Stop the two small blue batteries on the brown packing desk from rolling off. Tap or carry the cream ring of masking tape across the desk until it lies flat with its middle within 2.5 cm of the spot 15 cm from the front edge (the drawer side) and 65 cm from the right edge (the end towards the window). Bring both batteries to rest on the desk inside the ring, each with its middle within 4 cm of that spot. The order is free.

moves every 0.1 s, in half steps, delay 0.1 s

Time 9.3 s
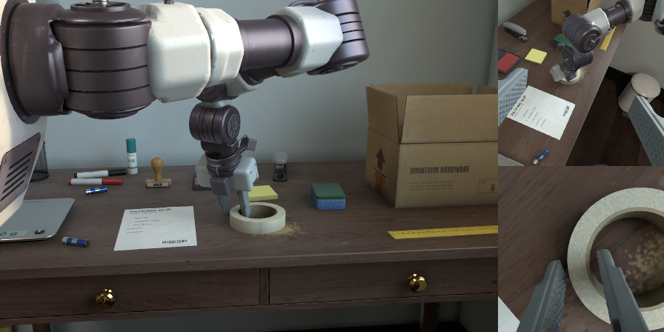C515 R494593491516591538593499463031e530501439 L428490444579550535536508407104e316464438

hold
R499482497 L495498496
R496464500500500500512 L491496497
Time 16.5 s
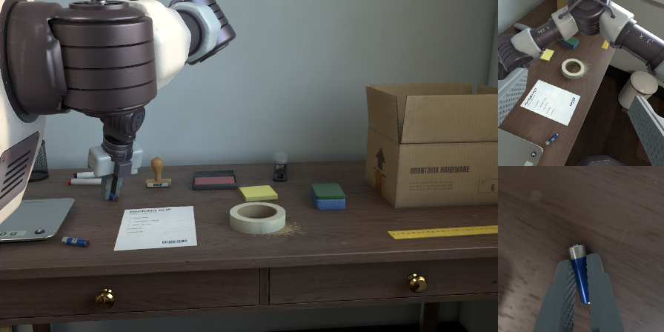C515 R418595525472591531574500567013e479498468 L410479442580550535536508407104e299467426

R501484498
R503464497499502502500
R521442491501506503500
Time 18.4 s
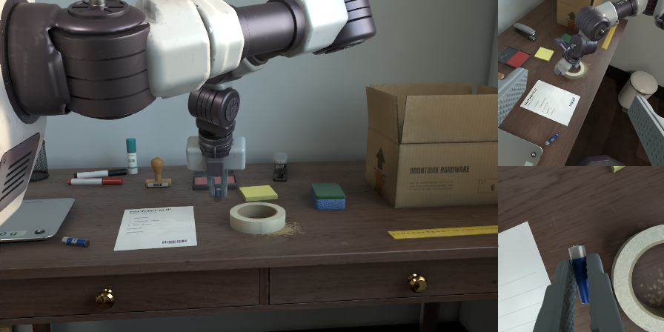C515 R486585494500591542600501497013e533494434 L411479442580550534536508407104e299467426

R588500458499522497500
R568500466499514497500
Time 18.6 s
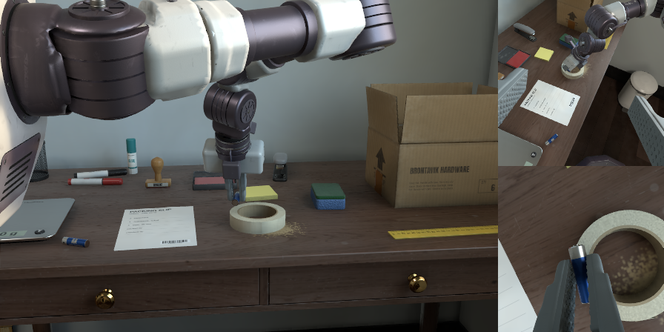C515 R494585491504591542599501488013e538496427 L411479442580550535536508407104e299467426

R544500478
R521498489
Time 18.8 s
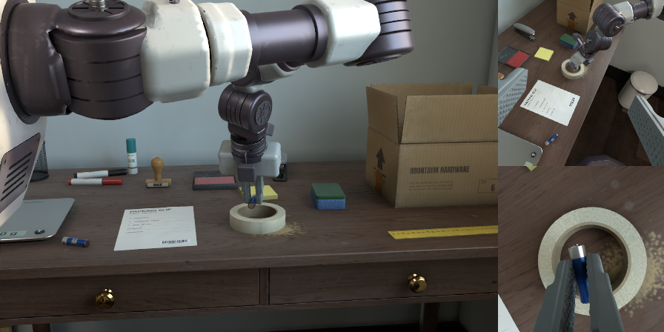C515 R504585486507591541598501481013e541498421 L411479442580550535536508407104e299467426

R506498496500500500500
R499498497
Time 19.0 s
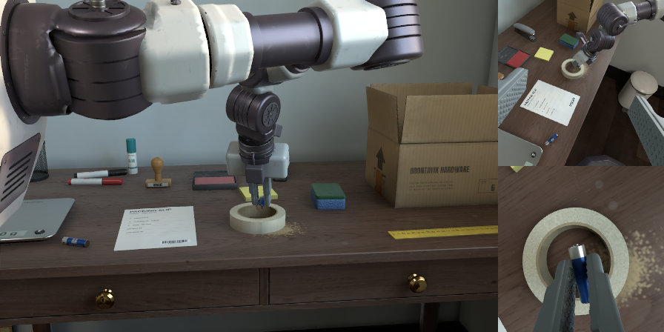C515 R507585485508591541598500480013e543499418 L411479442579550535536508407104e299467426

hold
hold
hold
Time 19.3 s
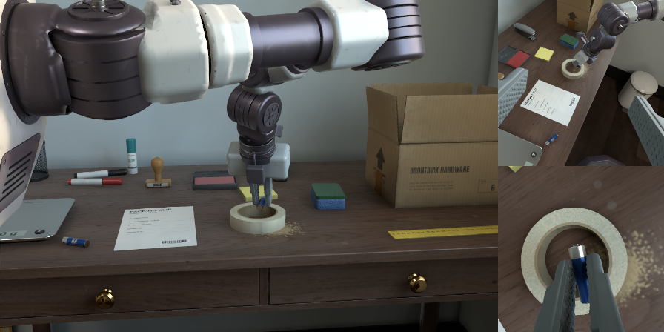C515 R507585485508591541598501480013e543499418 L411479442579550535536508407104e299467426

hold
R496496500
hold
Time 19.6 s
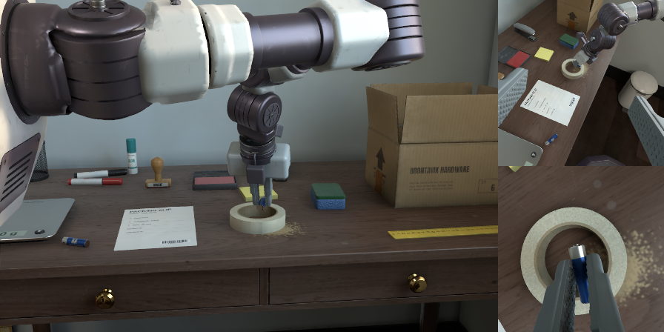C515 R507585485508591541598501480013e543499418 L411479442579550535536508407104e299467426

hold
hold
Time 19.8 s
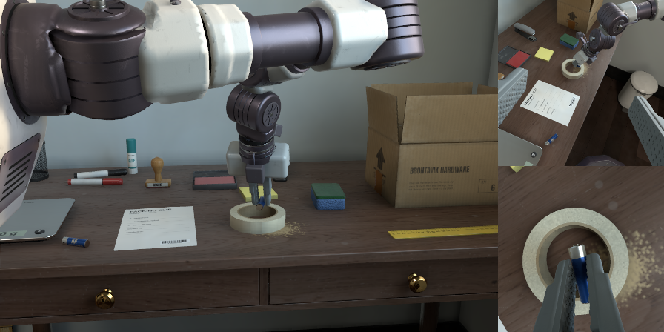C515 R506585485508591541598501480013e543499418 L411479442579550535536508407104e299467426

R500506504
R501518509
R505530510501500498500
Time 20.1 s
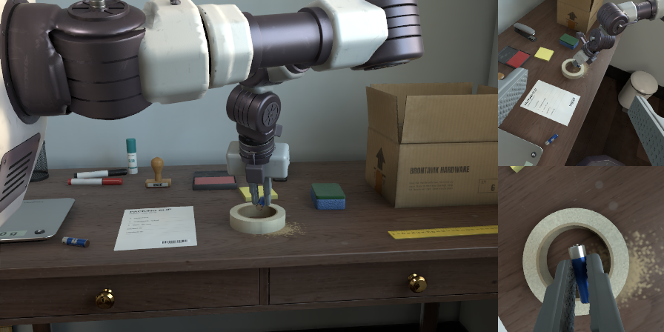C515 R506585485508591541598501480013e543499418 L411479442579550535536508407104e299467426

R505534508
R505530504
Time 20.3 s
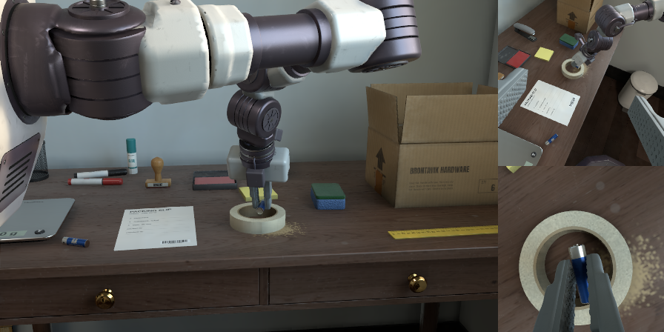C515 R507588487508591541598500480013e542500420 L411479442579550535536508407104e299467426

R503524499
R501518496
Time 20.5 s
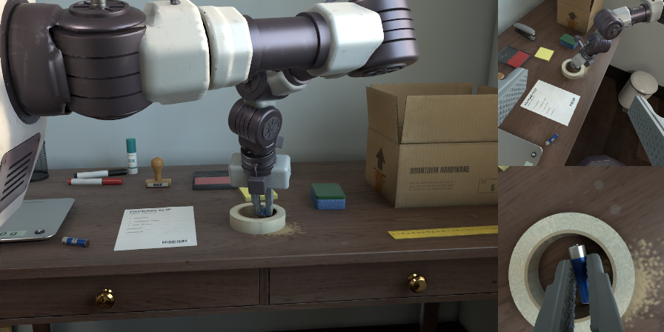C515 R508592487509591541598500480013e542501420 L411479442579550535536508407104e299467426

R501512498500500500510
R499506497500500500506
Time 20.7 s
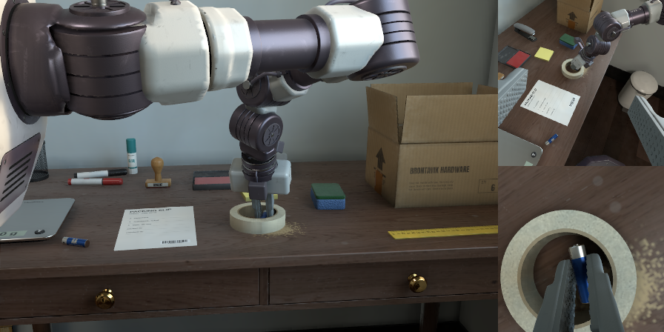C515 R508594487508591541598500480013e542502421 L411479442579550535536508407104e299467426

hold
hold
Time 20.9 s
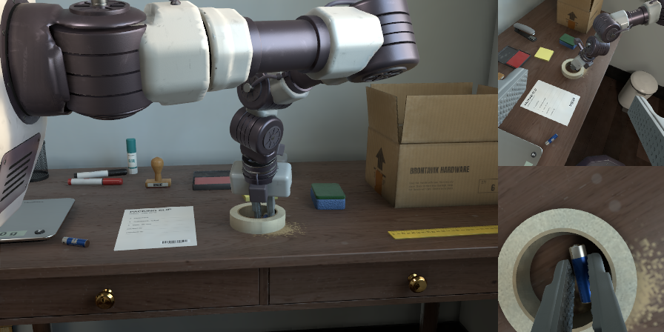C515 R508595487508591541598500480018e542502421 L411479442579550535536508407104e299467426

hold
hold
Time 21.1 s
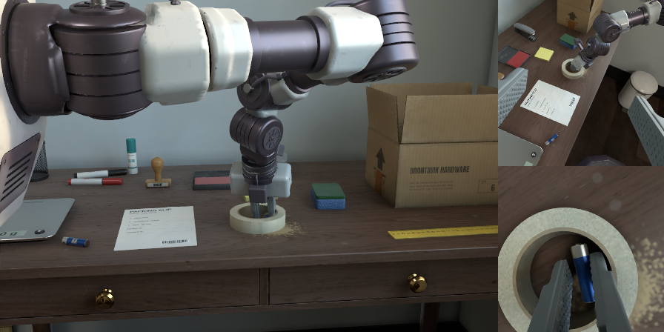C515 R508595487508591541598500480019e542502421 L411479442579550535536508407104e299467426

R498480499
R494460498
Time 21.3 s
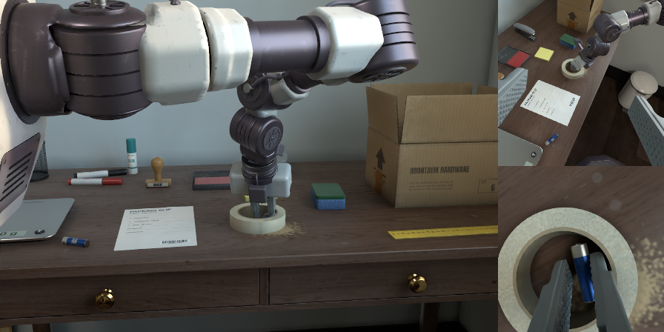C515 R508595487508591541598500480019e542502421 L411479442579550535536508407104e299467426

R476440491500492500500
R453434483500484500512
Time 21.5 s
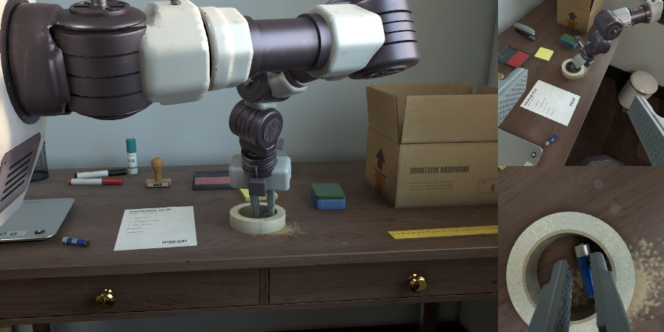C515 R507591487508591541598500481019e542501420 L411479442579550535536508407104e299467426

R432452477500474500500
R420478474498466499500
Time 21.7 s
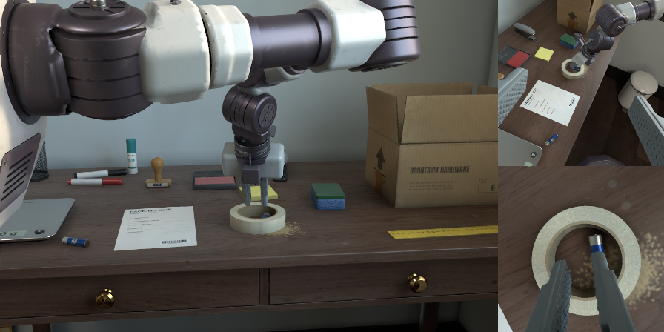C515 R502584485505591542599500487025e542499420 L411479442579550535536508407104e299467426

R414496474498460499500
R412500473498458499500
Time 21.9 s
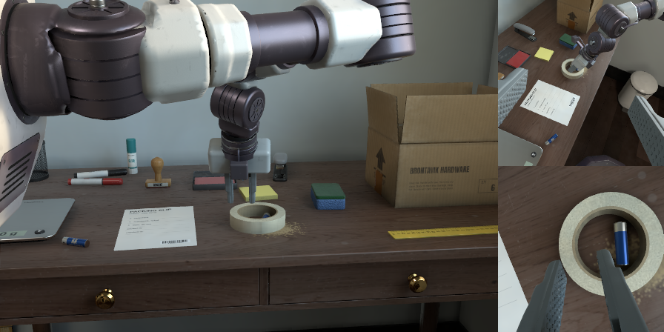C515 R494583483500591542600500500031e541498421 L411479442579550535536508407104e299467426

R411500471498460499500
R413500470498460499500
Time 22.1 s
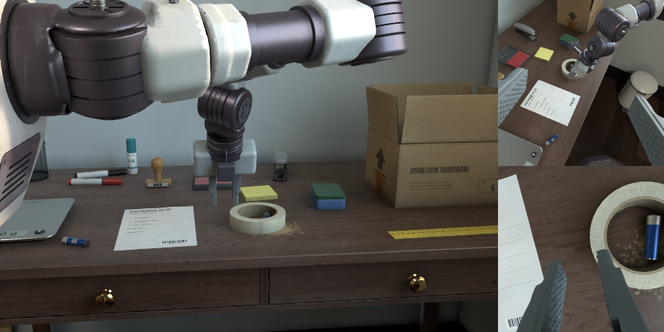C515 R485583481495591541599500514031e540498424 L411479442579550535536508407104e299467426

R413500470499460502500
R413500470499460502500
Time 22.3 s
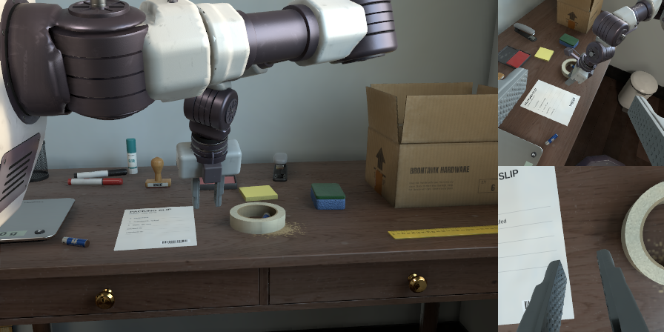C515 R479583478491591540597499524031e537497428 L411479442579550535536508407104e299467426

R415500470498460499500e469490544
R415500470498460499500e460488549
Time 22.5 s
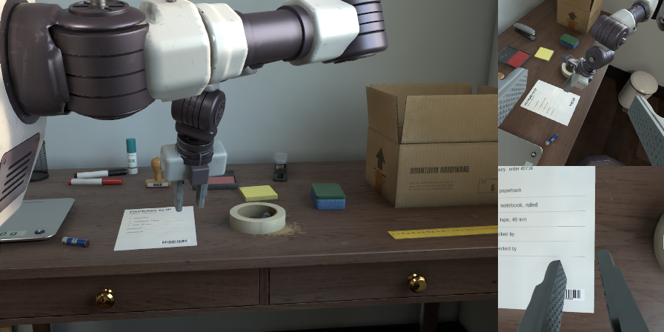C515 R468583475484591537592500540031e535497432 L411479442579550535536508407104e299467426

R413500470498460499500e455490552
R413502470500460500500e453500551
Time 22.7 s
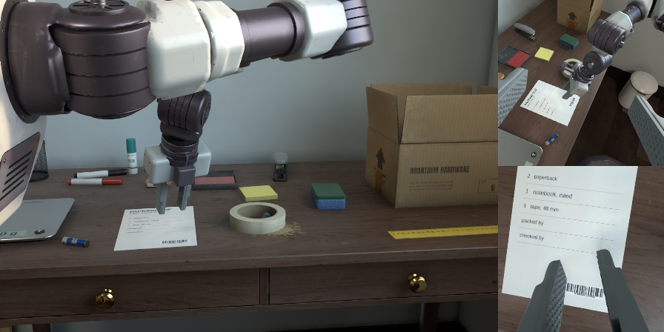C515 R460584472480592534585500552031e531496437 L411479442579550535536508407104e299467426

R413500470500458500500e449500551
R416502469498458499500e445496550
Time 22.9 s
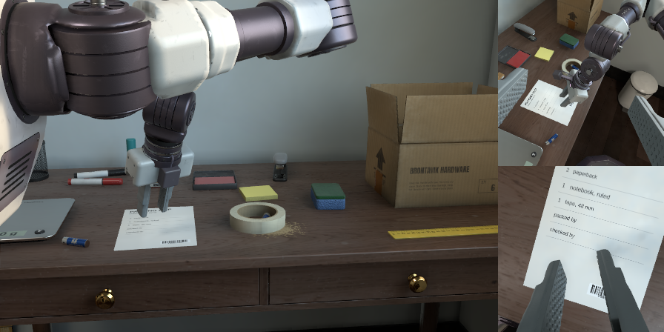C515 R451584470475592531577499564031e526495442 L411479442579550535536508407104e299467426

R416500469498460499500
R416500469498462499500
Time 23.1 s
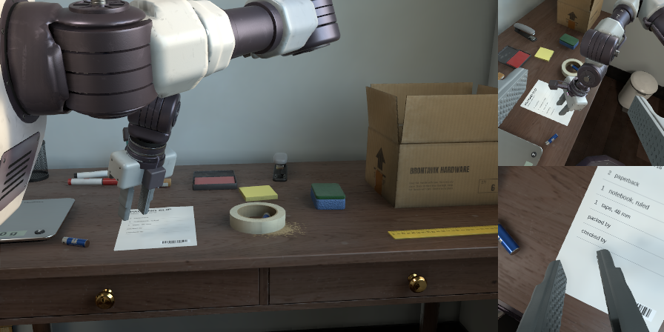C515 R443584467471592526567499574031e520495447 L411479442579550535536508407104e299467426

R416500469500464500500
R418500469500468500500
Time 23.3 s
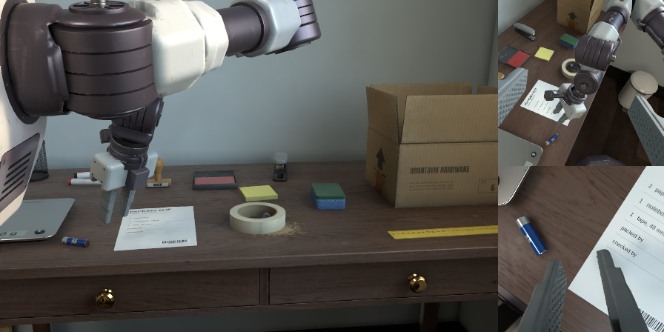C515 R434584464469592522557500582031e514494453 L410479442579550535536508407104e299467426

R431500474500478500500
R449500481500488500500
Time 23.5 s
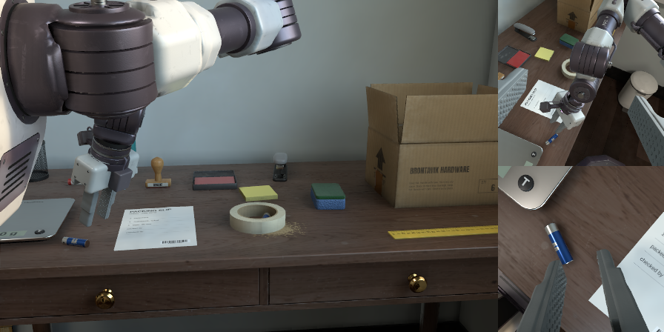C515 R426584461467592519547499588031e507495457 L410479442579550535536508407104e299467426

R474500488
R491498495499500502500
